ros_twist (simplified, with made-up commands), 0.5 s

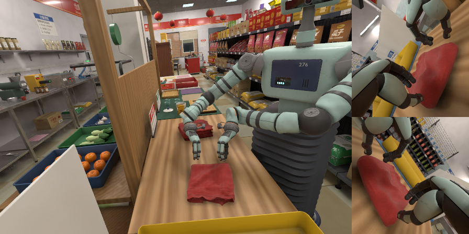R 544 -163 890, 28 25 -93, 43 83 35, 25, tips 13 21 105, 18 58 106, 3 58 106. L 465 -73 891, 27 25 -93, -92 -23 -32, 24, tips 13 -21 104, 18 -58 105, 3 -58 106. Base. Camera 941 312 1333, -51 -77 -37, -81 58 -10

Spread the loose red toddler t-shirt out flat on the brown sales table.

right_twist: {linear: {x: -0.007, y: -0.007, z: -0.058}, angular: {x: 0.05, y: -0.07, z: 0.03}}
right_gripper: {position: 0.025}
right_thumb: {thumb_x: 0.000, thumb_y: 0.000, thumb_z: 0.000}
right_index: {index_x: 0.000, index_y: 0.000, index_z: 0.000}
right_middle: {middle_x: 0.000, middle_y: 0.000, middle_z: 0.000}
left_twist: {linear: {x: -0.008, y: -0.007, z: -0.057}, angular: {x: 0.06, y: -0.11, z: 0.07}}
left_gripper: {position: 0.024}
left_thumb: {thumb_x: 0.000, thumb_y: 0.000, thumb_z: 0.000}
left_index: {index_x: 0.000, index_y: 0.000, index_z: 0.000}
left_middle: {middle_x: 0.000, middle_y: 0.000, middle_z: 0.000}
cmd_vel: {linear: {x: 0.000, y: 0.000}, angular: {z: 0.000}}
